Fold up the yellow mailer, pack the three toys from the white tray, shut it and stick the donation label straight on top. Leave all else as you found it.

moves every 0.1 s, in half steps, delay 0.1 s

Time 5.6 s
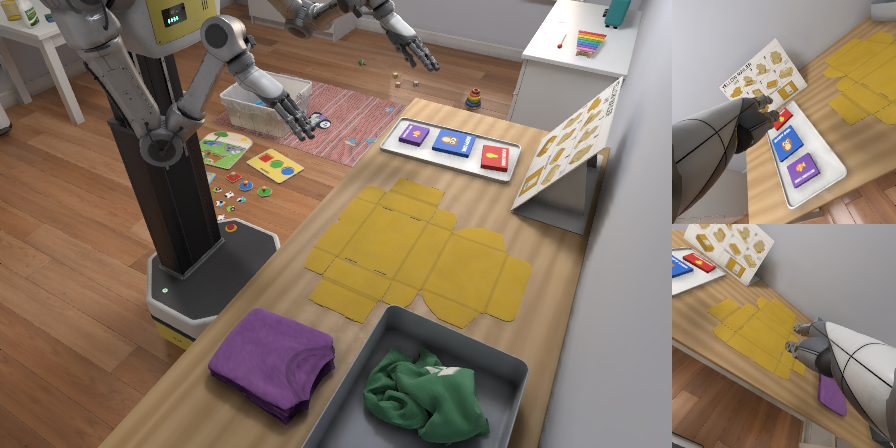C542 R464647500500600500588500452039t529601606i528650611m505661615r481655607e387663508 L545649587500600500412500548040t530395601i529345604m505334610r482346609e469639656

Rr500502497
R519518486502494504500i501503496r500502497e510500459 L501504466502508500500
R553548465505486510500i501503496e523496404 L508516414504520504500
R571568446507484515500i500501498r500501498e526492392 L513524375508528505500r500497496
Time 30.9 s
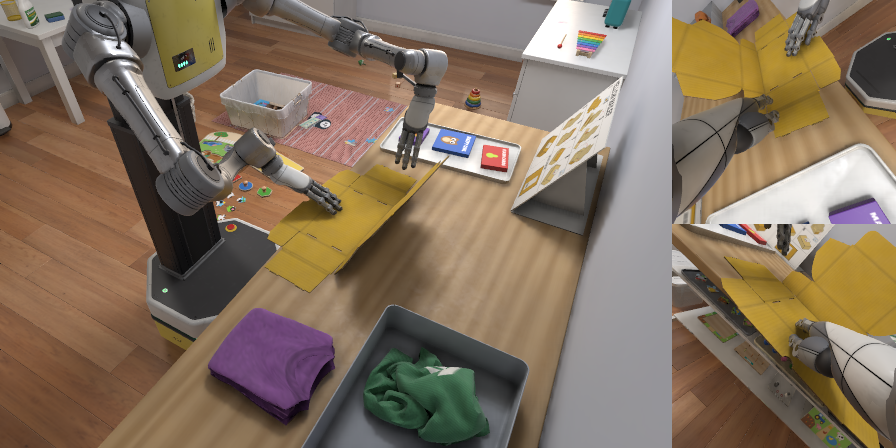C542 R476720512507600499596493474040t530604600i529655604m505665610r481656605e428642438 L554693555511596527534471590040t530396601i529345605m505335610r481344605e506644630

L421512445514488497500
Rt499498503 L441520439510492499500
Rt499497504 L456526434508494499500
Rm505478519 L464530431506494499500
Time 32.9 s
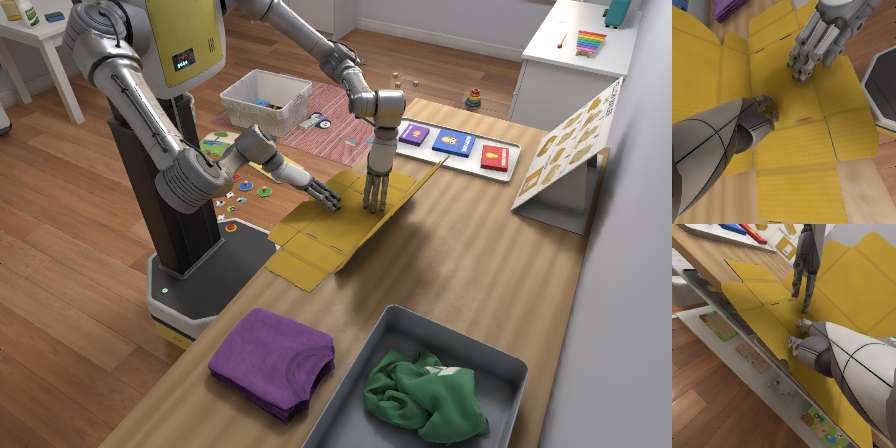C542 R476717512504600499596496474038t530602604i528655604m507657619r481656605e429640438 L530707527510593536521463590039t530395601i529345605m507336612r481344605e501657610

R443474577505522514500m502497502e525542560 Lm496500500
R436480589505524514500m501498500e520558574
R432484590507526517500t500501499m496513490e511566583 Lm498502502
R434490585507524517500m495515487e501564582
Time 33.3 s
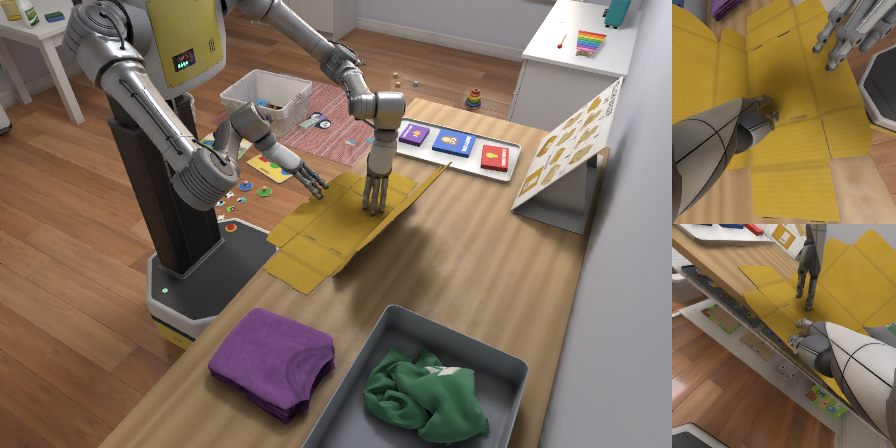C542 R466711527496600503591505460031t530604602i528655604m511647626r481656605e433647449 L530707526510592538521461590042t530395601i529345605m504329604r481344605e501657609

R446508564505516514500m495514488e492552564 Lm498503503
R462528541505510512500m497508491e487538537 Lm498504504
R480542516m499505495e487522515 Lm499504504
R498540500e490510501 Lm499505505
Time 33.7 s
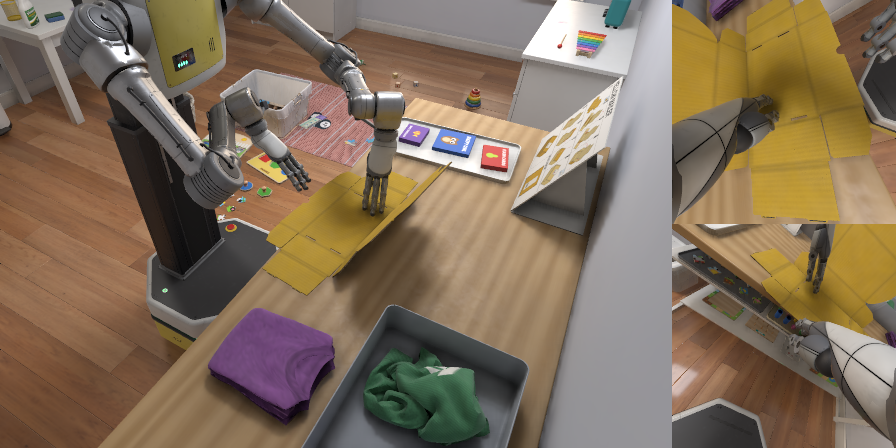C542 R454713541487599508584515449038t530605601i528655604m505663613r481656605e432659462 L530707526510592538521461590042t530396601i529345605m503330605r481344605e501657609

R515524487e497496488 Lm499505505
R526508480e504486480 Lm499505505
R530496477e506480478 Lm500505504
R528488478e508480481
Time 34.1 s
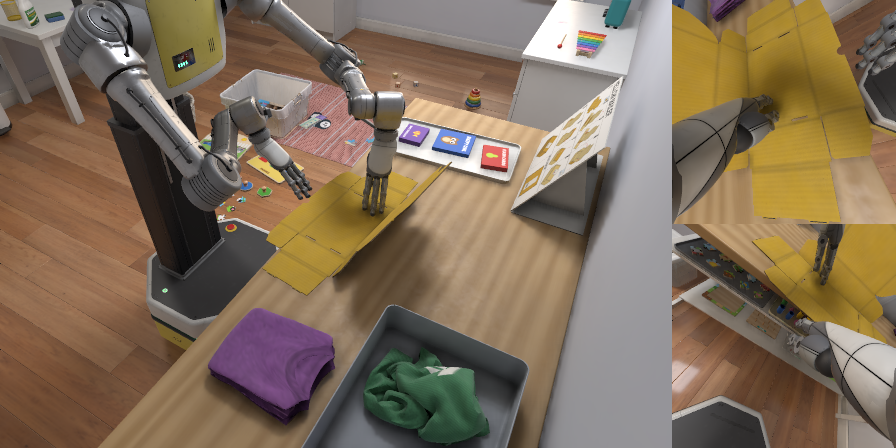C542 R457718538486599509584517448040t530605601i528655604m505666610r481656605e431658460 L530707526510592537521461590041t530396601i529345605m504331606r481344605e501657609

R517474485 Lm500503502
R507464489500498500500 Lm500503502
R502462482500492500500 Lm500505505
R498466472500484500500 Lm500507507
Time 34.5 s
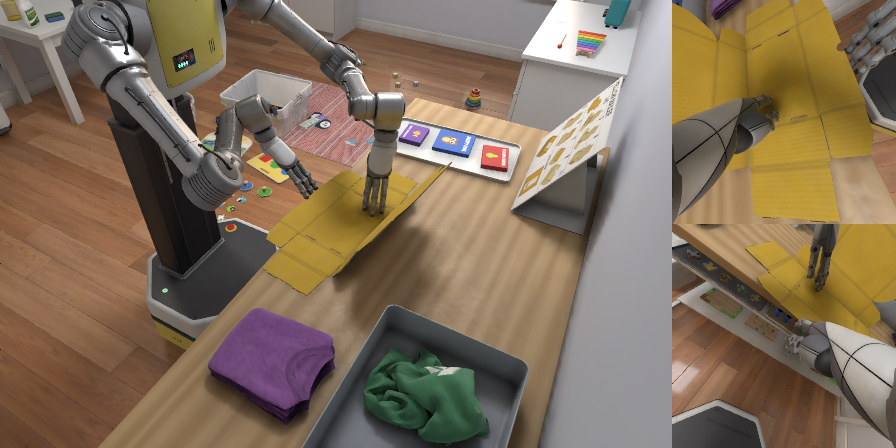C542 R461714536485599509584517449039t530605601i528655604m505663613r481656605e433655457 L530708526510592538521461589042t530396601i529345605m504329601r481344605e501657609

R497468466500478498500 Lm501508509
R498466460498476496500e503448446 Lm502508511
R500466454497474494500m500505494 Lm504509512
R506470452497474492500 Lm505509513
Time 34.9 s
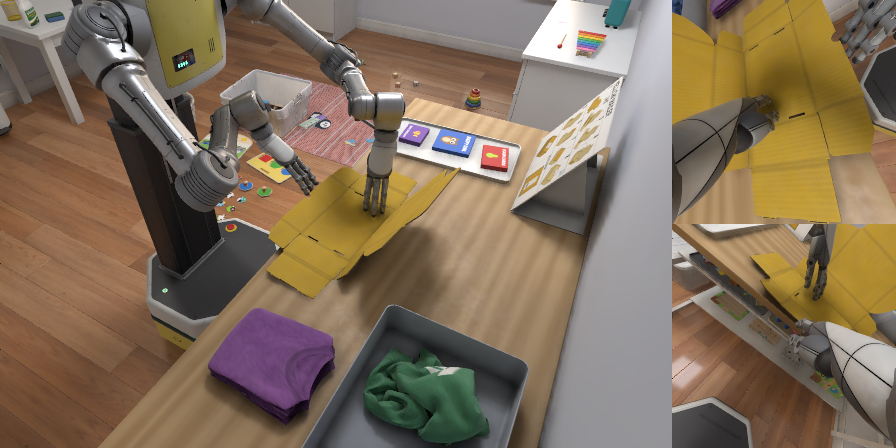C542 R460706528485599507591516463037t530605601i528655604m505660616r481652609e433645446 L530707525509592538520461590043t530395601i527344603m501329600r481344605e502657609

R524476456495484490500m500509490r501505495 L495514508i503502502m506510514
R544482460495494488500m500509490e499462468 Lm506511515
R554494463r501507493e500464472 Li504503503
R551506464m499507491r500507492e496470474 Lm508512515
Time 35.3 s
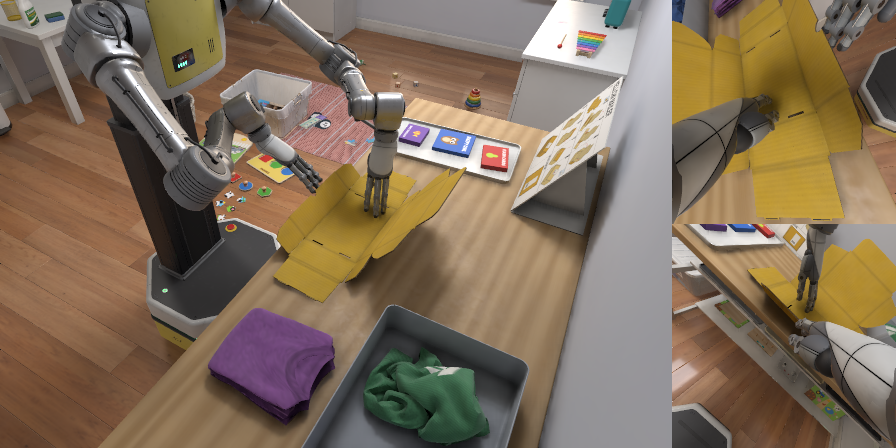C542 R465702520491600503595509471039t530605601i528655604m505663613r481655607e432637438 L530707525509592538519461590043t530396601i529345604m499328601r481344605e501657609

R549518464m499507491e494478479 Li500501501m508512515
R545524466m498507491r499504494 Li499499499m509514517
R535528473r499499502 Li498499499m510514517
R524526482m497504495r500496504 Lm510516518
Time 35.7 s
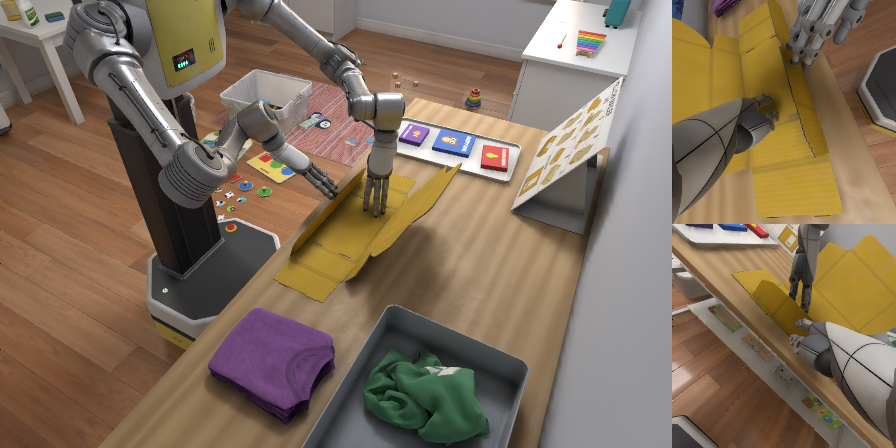C542 R475706513492600502595508472041t530605601i528655604m507669606r481661600e431635436 L530708525510592538519460590042t530396601i530346605m499329602r481344605e501657609

R515522487m497503495r500496505 Lm511517519
R511516491m496502497 Lm512518520
R505510494 Lm512519520
R498502500 Lm513520521
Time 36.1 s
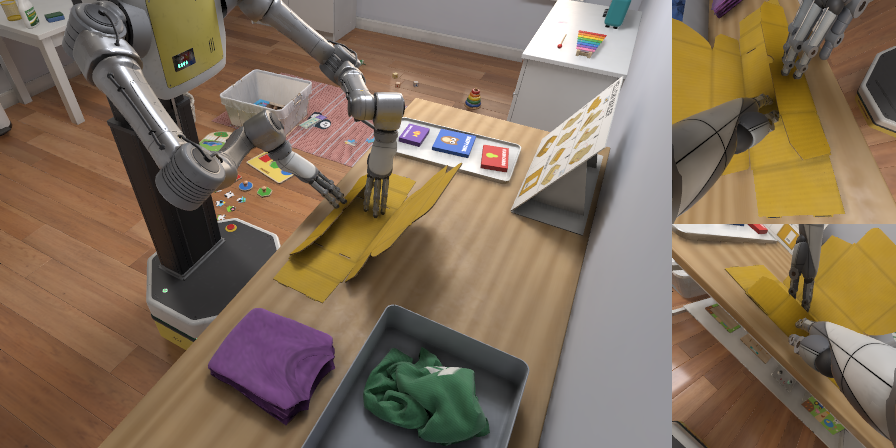C542 R478710511493600502596507472042t530605601i528655604m507670604r481657605e430636436 L530707525510592538519461590042t530395601i529345605m499330604r481344605e501657609

R481480512m495501499e506494501 Lm513520520
R457460528m495500500e512492505 Lm514521520
R438466543m496499502e509510515 Lm514521520
R431480548m498498503e506526523 Lm513522520
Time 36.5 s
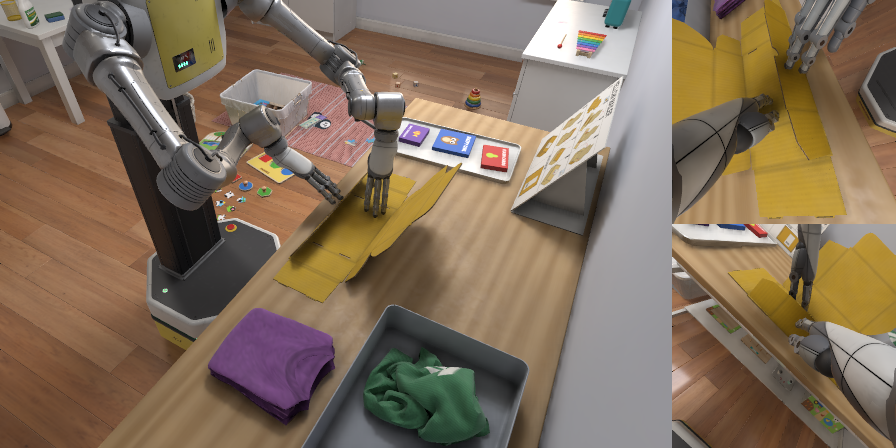C542 R474706514493600502596507471042t530605601i528655604m503671603r481657605e431635436 L530707525509592537519462590041t530396601i529345605m503332607r481344605e501657609

R436476541501498506500m500497504e508518519 Lm510522519
R449458528503496510500m502495506e511498509
R471434507503494512500m503497504e513468491 Lm507521518
R493424489503494514500e512444475 Lm506520517
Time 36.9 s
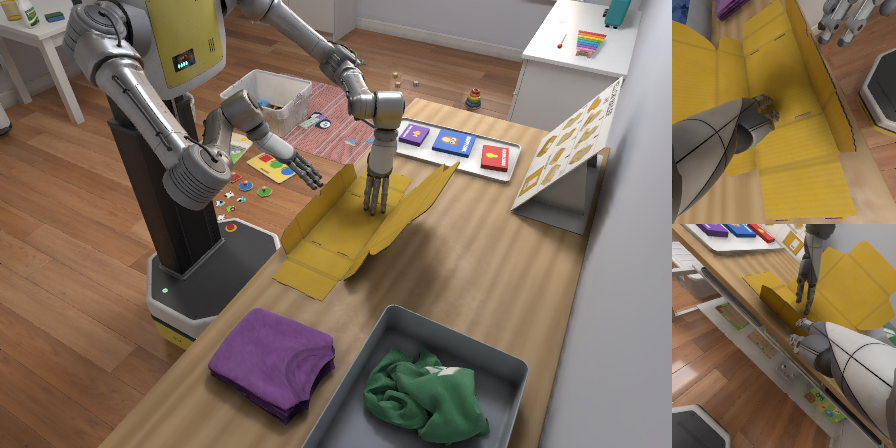C542 R460698522489599504596512473040t530605601i528655604m503666609r481657605e433636439 L530707525509593536519462591039t530395601i529345605m509335611r481344605e501657609

R525438468503494512500e503430462
R552462452501494510500e494428455 Lm505520517
R574482440501496510500e486434457 Lm504520516
R582490437501496508500e483440460 Lm504519516
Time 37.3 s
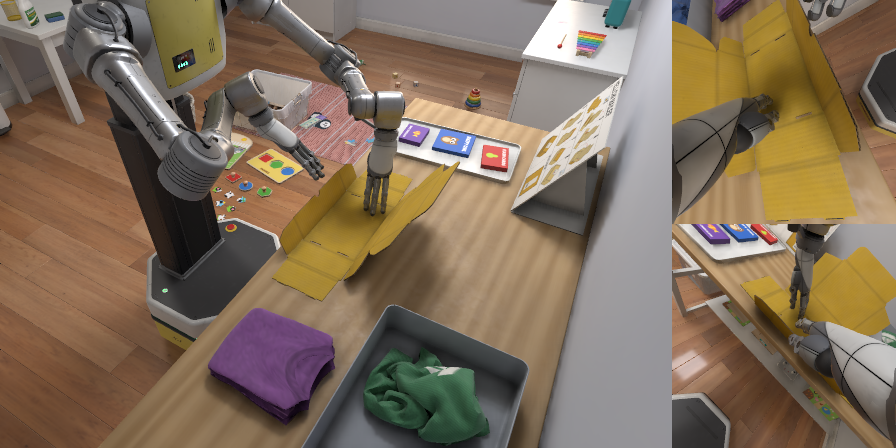C542 R467687514481598504595520477040t530605601i528655604m504666610r481657605e432622430 L530707525509593536519463591039t530395601i529345605m509335611r481344605e501657609

R586492433501496506500e487448471 Lm503519516
R586494433501496506500e490456477 Lm502519516
R586496433501496506500e497460486 Lm502518516
R580494439502496504500e501468492 Lm502518516
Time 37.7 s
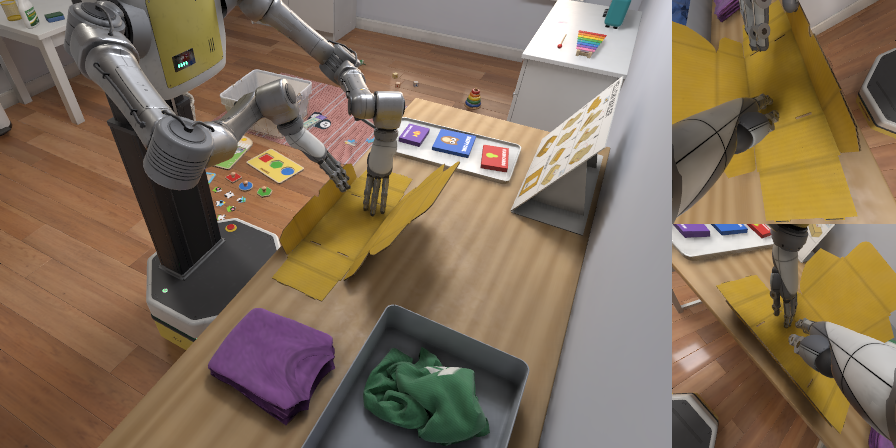C542 R485686501474596505595526481040t530605601i528655604m504666610r481657605e431612426 L530707525509593536520463591039t530396601i529345605m507335611r481344605e501657609

R547496464e502478496 Lm502518516
R517498487e500492498 Lm501518516
Re498506500
R498500500500500498500 Lm501517516
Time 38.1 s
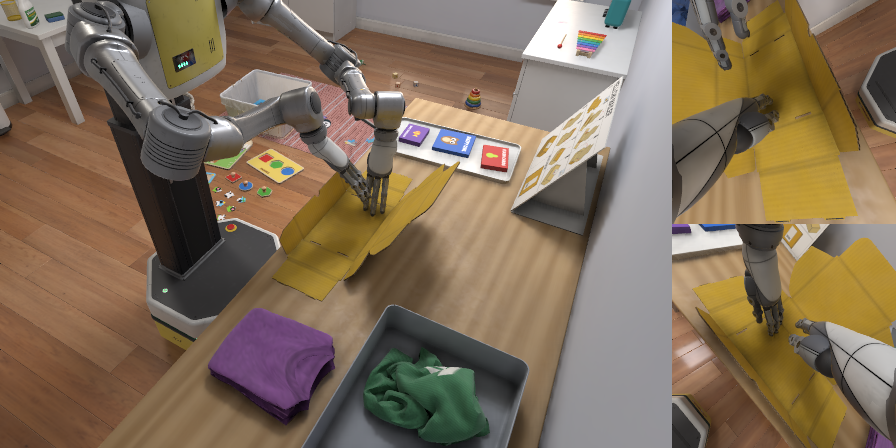C542 R493685494472596505594528482040t530605601i528655604m504666610r481657605e431609425 L530707525509593536520463591039t530396601i529345605m507335611r481344605e501657609

R498500502
Ri500499501 Lm501517516
Rt496485514i500498502m501499501
Rt488445534i498494505m501494503r502498501
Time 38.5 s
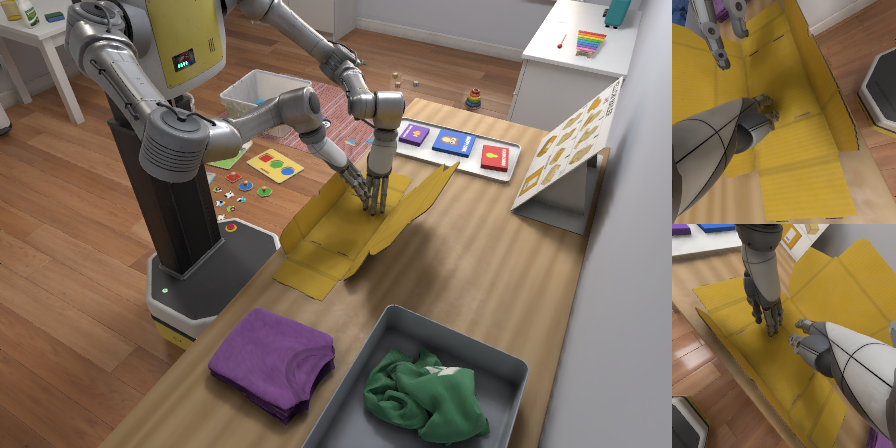C542 R493685494473596505595527482040t530605601i528655604m504666610r481657605e431610425 L530707525510593536520462590039t530395601i529345605m506335611r481344605e501657609

Rt481401532i497490506m502485504r504497501 Lm501517515
Rt479375502i497493504m501478503r506491502
Rt486404482i498493502m501488497r506492501
Ri499497501
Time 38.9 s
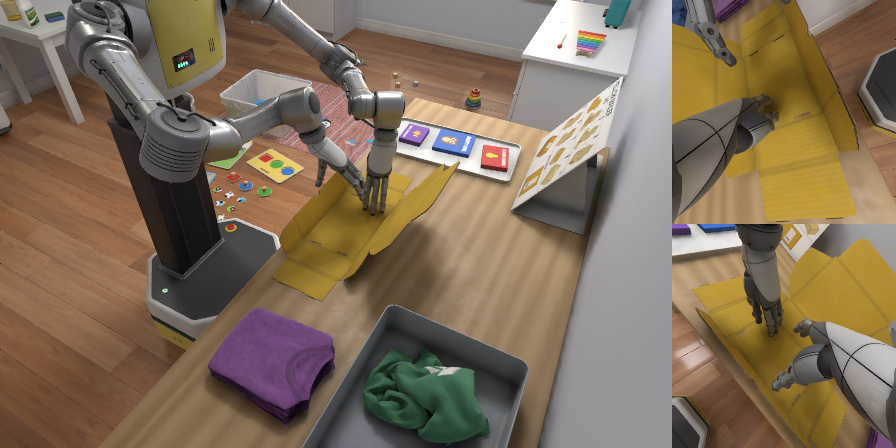C542 R493685494473596505595527482104t509494633i525645611m506646616r486650608e431610425 L529707525510593536521462590039t530395601i529345605m505335611r481344605e501657609

Rt498482488m501499497r502496500
Lm501516515
R500504500t500503502i500498502m500494504r500494504
R500520496500498500500t500507507i500494506m500492507r500492507
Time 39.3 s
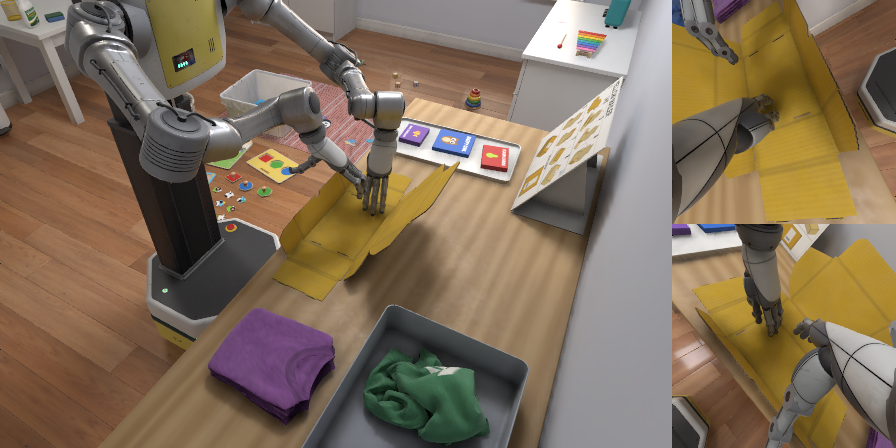C542 R493685494473596505595527482104t506462616i525643612m507644612r489644608e431610425 L529707525510593536521462590039t530395601i529345605m505335611r481344605e501657609

R501536492500494500500t501511510i500491509m500490510r500489510 Lm501516515
R501544488500494500500t501512508i500489509m500489509r500489510 Lm501516515
R501546488500494500500t501511505i500489509m500489509r500489509
R499546490500494500500t501508503i500489508m500492506e494522501
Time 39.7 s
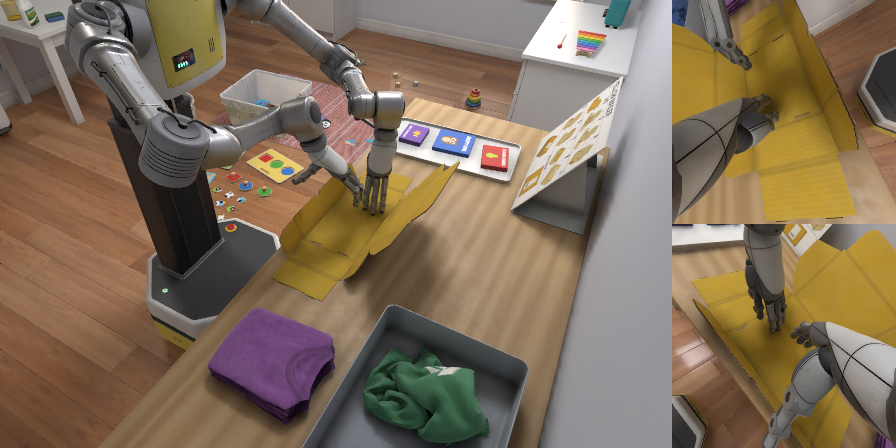C542 R494692493473596504595528485104t507472625i525634620m507633622r489633618e430614425 L529707525510593536521462590039t530396601i529345605m505335610r481344605e501657609

R501544490i500495504m500495504r500494504e496520504
R501544490500496498500i500495504m500496503r500496503
R501544488500494498500t499498500i500497501m500498501
R503538490t498512504i500487505m500492503
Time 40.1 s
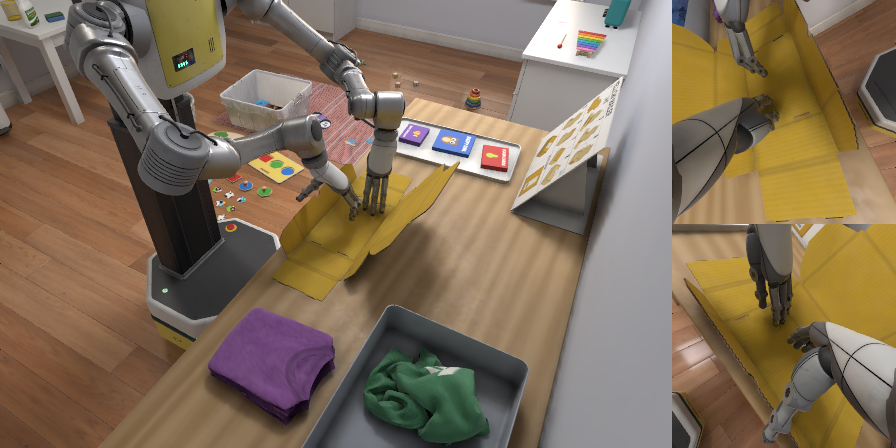C542 R494703490473596503596527489104t508481629i525624628m507624629r489624625e428620426 L530707525510593536521462590040t530396601i529345605m505334610r481344605e501657609

R507532491500498500500t500498498i500499500m500499500
R511524491t500504500r500499500
R513524489t500501498i500506498m500503499r499500500 Lm501516514
R513526487t500503501i500501500m500503500r500499501
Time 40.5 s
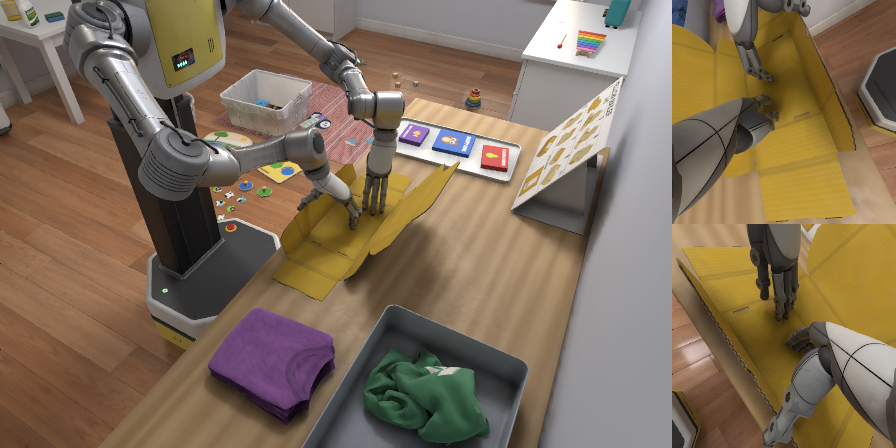C542 R495707489472596503596528491104t507478627i525620629m507618630r489623626e428622427 L529707525510593537521462590040t530396601i529345605m504334610r481344605e501657609

R511530487t499505502i500498501m499504500r500496503 L499512508
R507530489500500502500t499504502r500495503 L499490506m503516515
Rt499503502 L501468510m504516515
R497528494t499502501i498504499 L503448532508506501500m503514512
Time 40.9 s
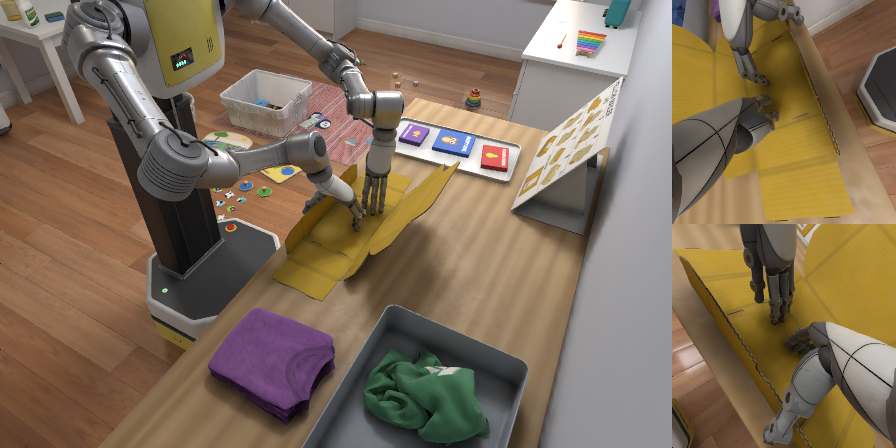C542 R498708488476597503597524492104t508480628i526615631m507616630r489620628e427623427 L529706525510592538520461590037t530396601i529345605m504339614r481344605e502656608

Rt499502501 L503436556500512502500m501499499
Rt500506501i498503500m500502502r500499501 L497432578494516503500m499487488
Rt500505501r500497502 L492438590492518505500m498484486
Rt499503500i498504500 L480456593493518505500e488484593
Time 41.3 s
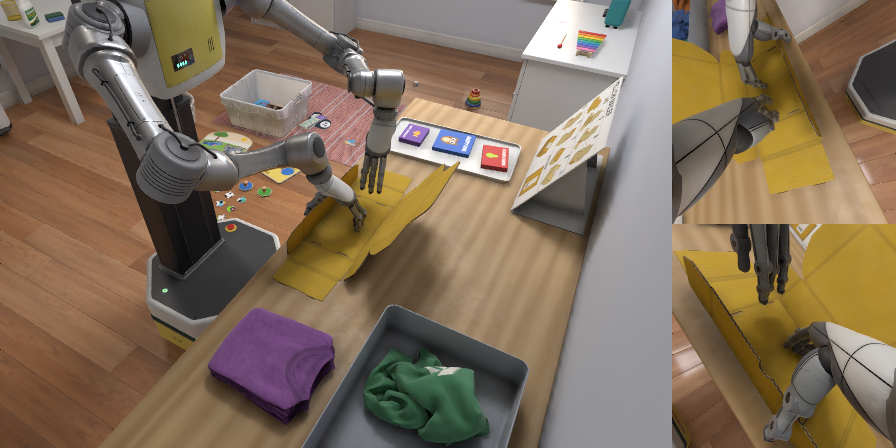C542 R499708488478598503597522492104t508484629i526613632m506616630r489618629e427624427 L528692538513593536529462588036t530395601i529345605m506342618r481344605e504650624

Rt499499499 L466474591496516504500m499495495e478490592
Rt499498499i499506499m500504501 L448492590500514504500e468494594
Rt499497499i499507498 L438506589502514502500e460494593
L438516583502514502500e456496584
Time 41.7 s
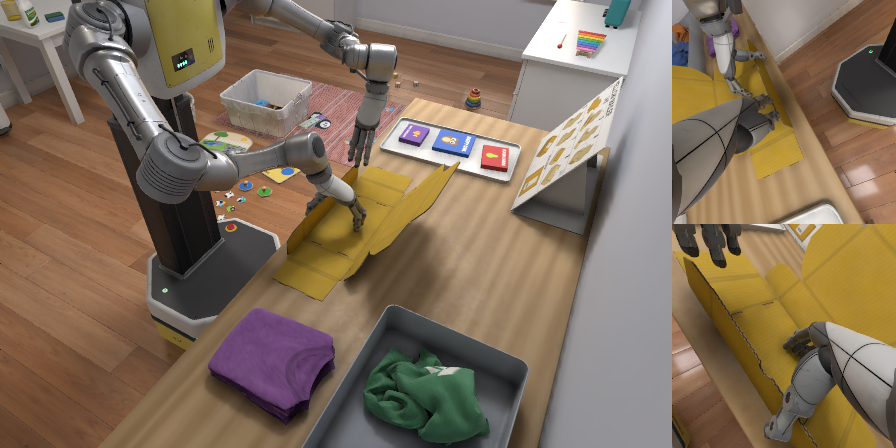C542 R499708488479598503597521492104t508484628i526612633m506615631r489615631e426624427 L522687554515594531538466586040t530396601i529345605m505334610r481344605e500649639

L446526567502510502500
Rt500499500 L467542535502506502500
Ri499507498 L488556505502504502500
L505564484
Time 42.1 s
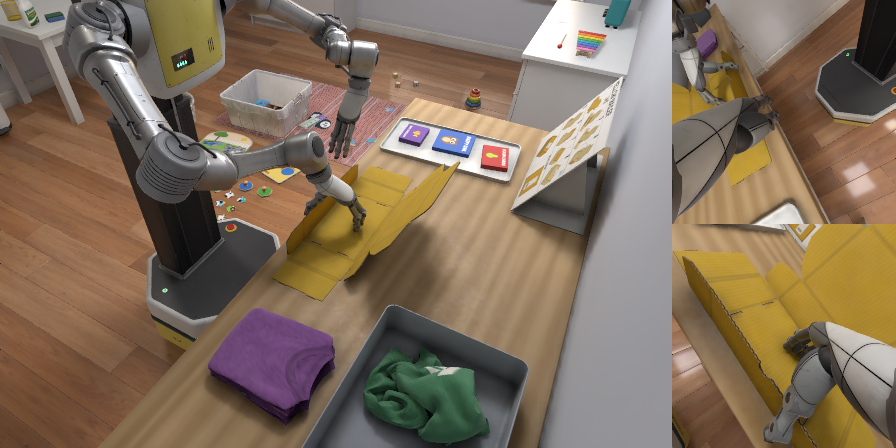C542 R499708488479598502597521492104t508481628i526612633m506616631r489615631e427624427 L511694568517594530545466583040t530396601i529345605m505334610r481344605e490651652

L520558474
L539540469
L551520464
L552508454
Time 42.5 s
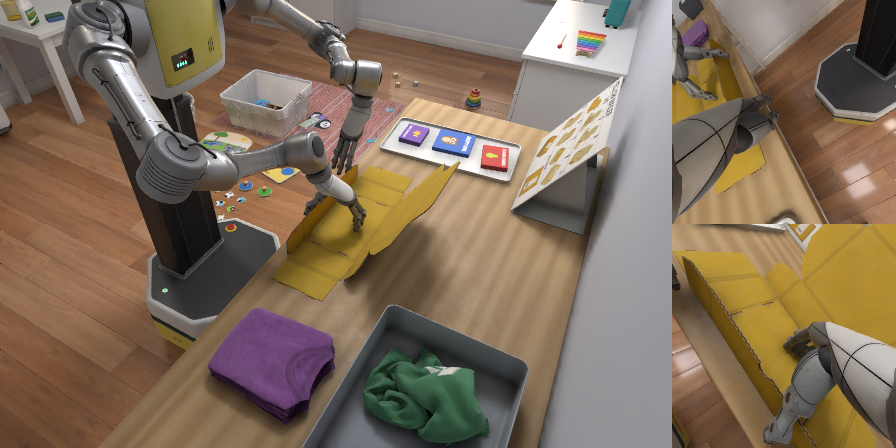C542 R499708488479598502597521492104t508480628i526612633m506615631r489615631e427624427 L515704564516594530546466582040t530396601i529345605m505334610r481344605e491654647

L545504446r500500501
L543502442
L542498439r497500500
L536498439r497500500
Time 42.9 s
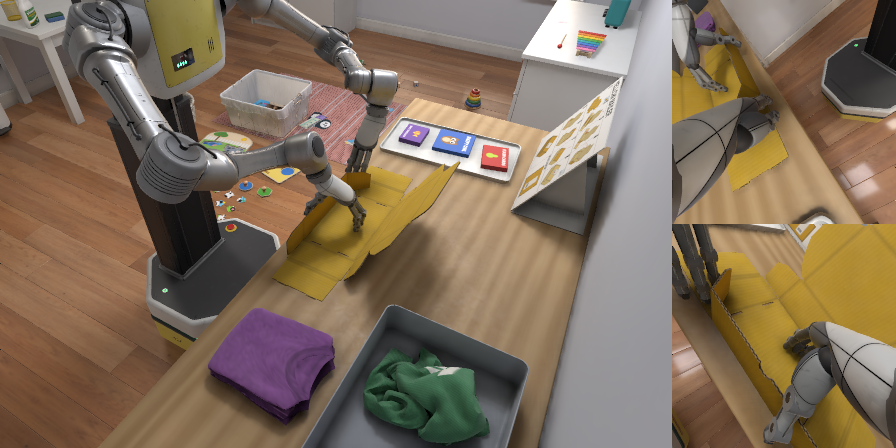C542 R499708488479598502597521492104t508480628i526612633m506615631r489615631e427624427 L525706553516594530546466582040t530396601i529345605m505334610r483344606e497654636

L526500438498502498500r497499498
L506502434498506498500r500499499
L488504435498508498500
L477504446500510500500r501500500
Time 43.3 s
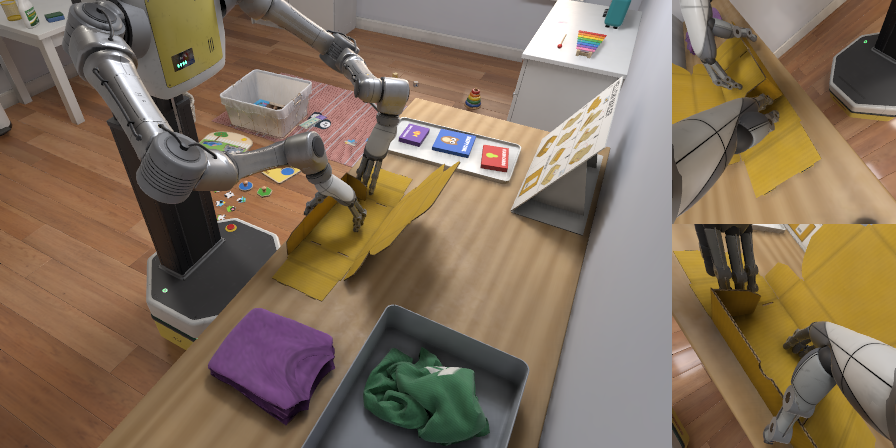C542 R499708488479598502597521492104t508480628i526612633m506615631r489615631e426624427 L530706539517594530548466581039t530396601i529346605m505335611r480343605e502654620

L473502460500510500500e497512466
L470500475500510500500
L471500487498510500500i501498498
L482498494498508500500
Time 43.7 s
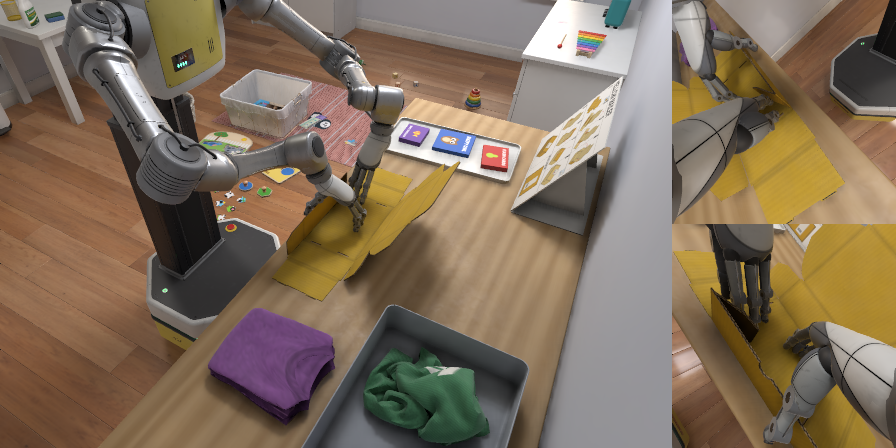C542 R499708488479598502597521492104t508480628i526612633m506615631r489615631e426624427 L525706532519594529553466577039t530395601i528346606m505334610r481344606e501656615

L502498504500502500500
L534498529500490500500i502498498
L559494557500482502500
L565486582500482502500i502499499
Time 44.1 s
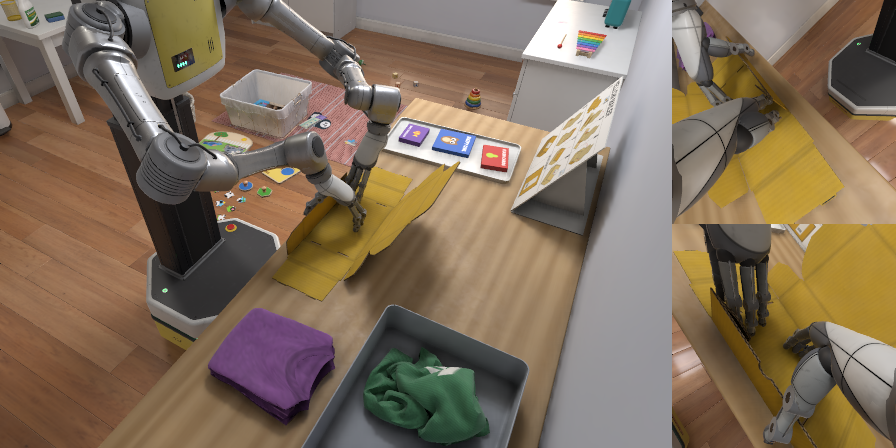C542 R499708488479598502597521492104t508480628i526612633m506616631r489615631e427624427 L527706535519594529551466579040t530396601i529344604m505334610r481344605e502655620

L562478588500486500500i500501501
L572476575500484500500
L588478550502480500500
L597488519502478500500
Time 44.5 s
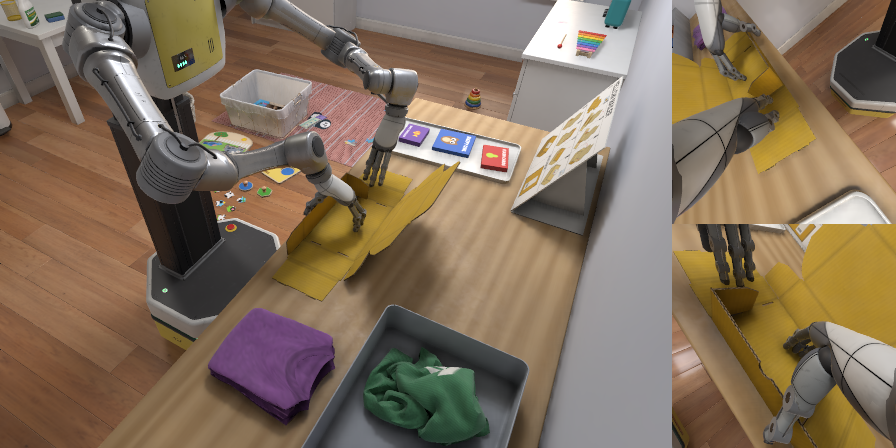C542 R499708488479598502597521492104t508480628i526612633m506616631r489615631e426624427 L539702550515594530543467584040t530396601i529345604m505334610r481344605e503650629

L597502493502478500500
L593522466500482498500
L583534447500486498500
L556538431500490498500
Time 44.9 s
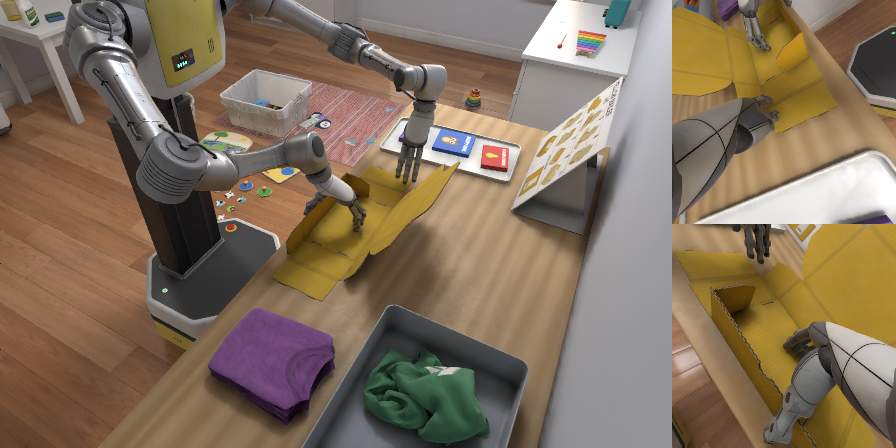C542 R499708488479598502597521492104t508480628i526612633m506615631r489615631e426624427 L561703549509594532529466590040t530396601i529345605m505334610r481344605e509645615

L526534428500492498500
L489518447
L464502471500500496500
L467498487
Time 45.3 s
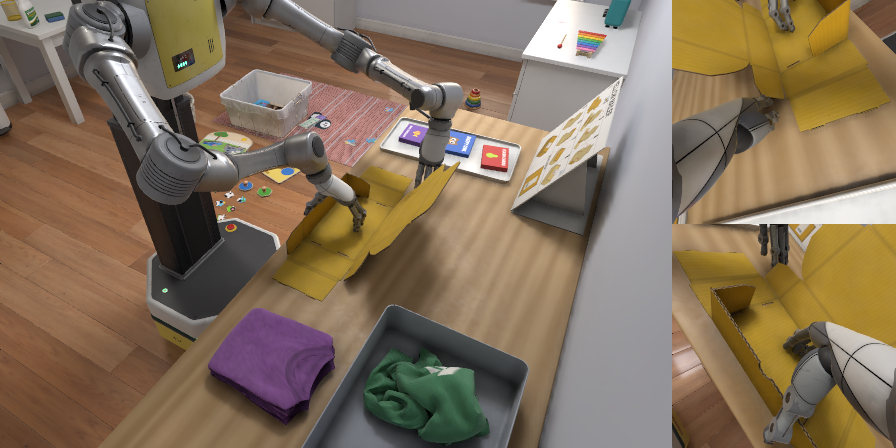C542 R499708488479598502597521492104t508480628i526612633m506615631r489615631e426624427 L565708538507594533524466591039t530395601i528346606m505334610r481344605e509646606

Li501499498
hold
hold
Li501500500
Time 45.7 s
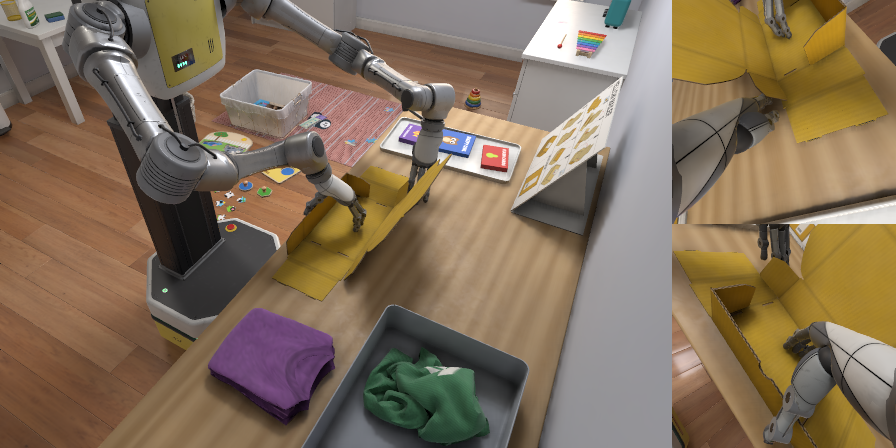C542 R499708488479598502597521492104t508480628i526612633m506616631r489615631e426624427 L562708537509594533524466591040t530396601i529345604m505334610r481344605e509647606

hold
L500502496
L500504496
hold
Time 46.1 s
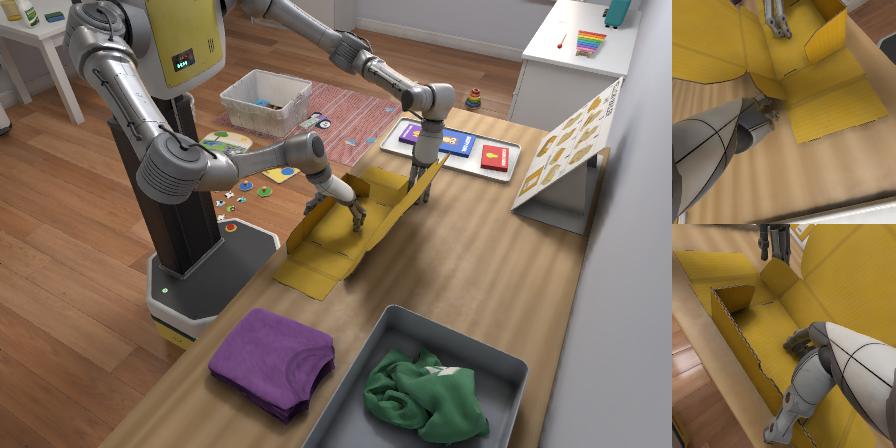C542 R499708488479598502597521492104t508480628i526612633m506616631r489615631e426624427 L562708537509594533524466591040t530396601i529345604m505334610r481344605e509647606

hold
L498498500500502500500i501500501
L480484502500510500500m500501501
L457470506500518500500i501500500
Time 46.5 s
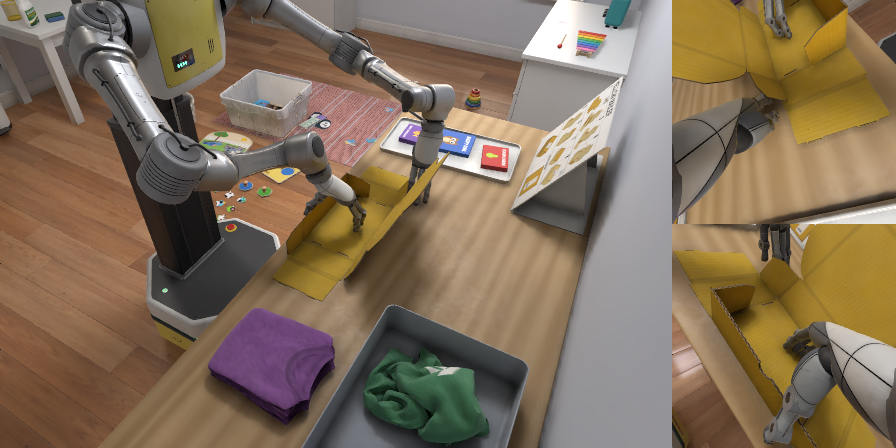C542 R499708488479598502597521492104t508480628i526612633m506616631r489615631e426624427 L562708537509594533525466591040t530396601i529345604m505334610r481344605e509647606

L444464503500524500500i500501501
L438468499502526500500
L437474490502522502500i501499499
L439484483502516502500
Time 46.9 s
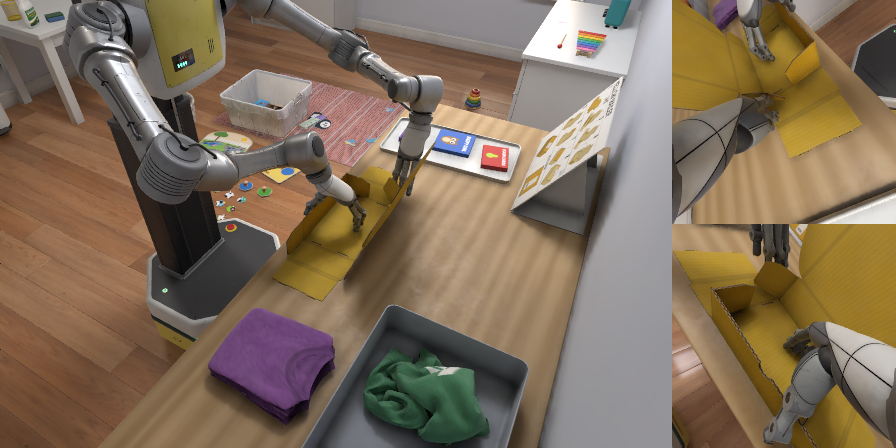C542 R499708488479598502597521492104t508480628i526612633m506616631r489615631e426624427 L551701537515594531538466586039t530395601i528347606m505335611r481344605e508648613

L447500469500506502500i501499498m501499498
L454514456500498502500i500500499m501498497
L464520451500492502500m501497497
L474520452500490502500m500499499
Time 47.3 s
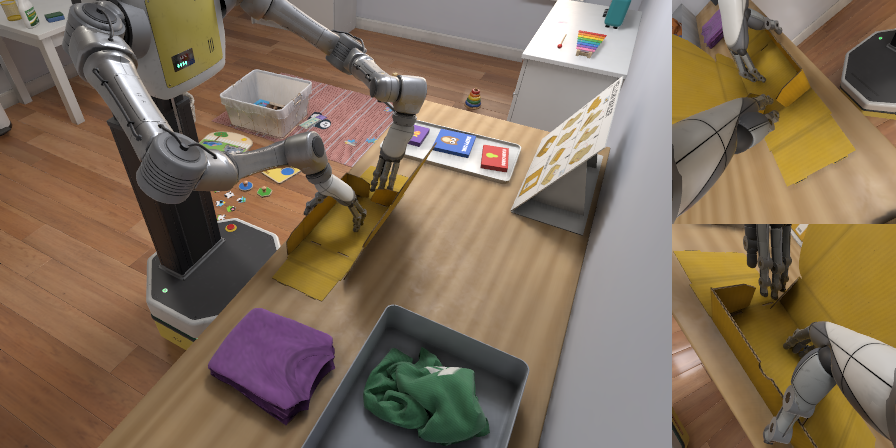C542 R499708488479598502597521492104t508480628i526612633m506616631r489615631e426624427 L540700532516594530543466583039t530396601i530346605m505335610r481345607e506650612

L490520459500488500500m500500501r500498498
L501518466500488500500
L504512480r499499498
L504500496500500500500r499498498
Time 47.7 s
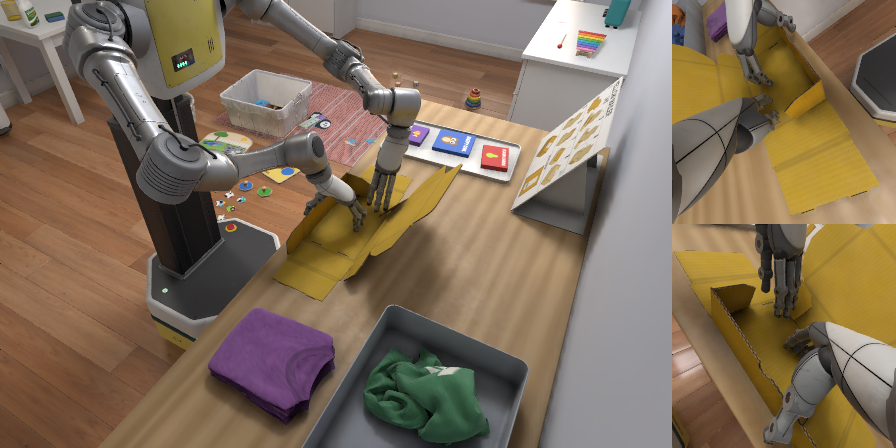C542 R499708488479598502597521492104t508480628i526612633m506616631r489615631e427624427 L537704523513594532536466587040t530395601i529345604m505334610r482343605e505653605

L521474514500514500500r499499498
L542446528500524500500r499500500
L557434533500518500500r499500500
L559436531r499499499
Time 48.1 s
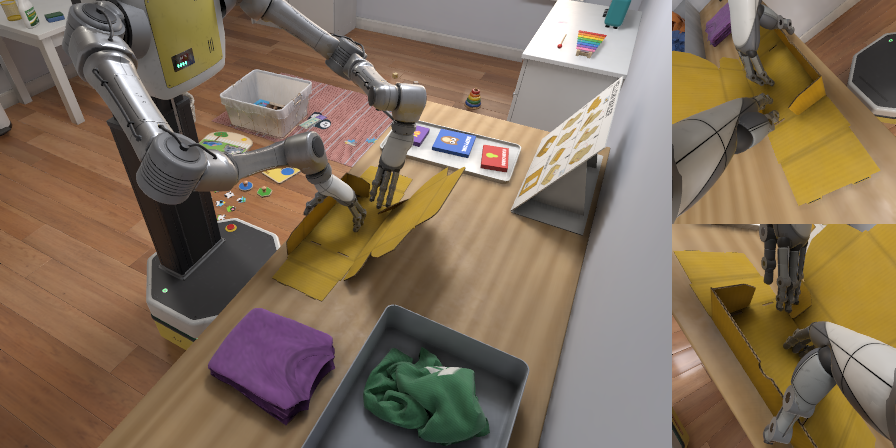C542 R499708488479598502597521492104t508480628i526612633m506616631r489615631e426624427 L543698526516594530545466583040t530395601i529345604m505334610r481345607e509647606

L552454529499492508500r499498497
L536474525499482514500r500498497
L519492518499478516500
L507502513499478516500r500498498
